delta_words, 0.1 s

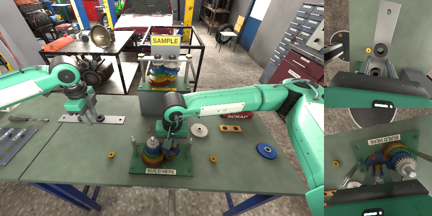R 35 475 293, 0 100 1, -100 0 4, 25. L -284 392 357, 0 100 0, 4 0 100, 39. Base. Camera 600, 0 68 73, 100 0 0

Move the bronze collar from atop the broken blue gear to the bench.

R up 3 close 25 L up 1 tipaway 0 close 10
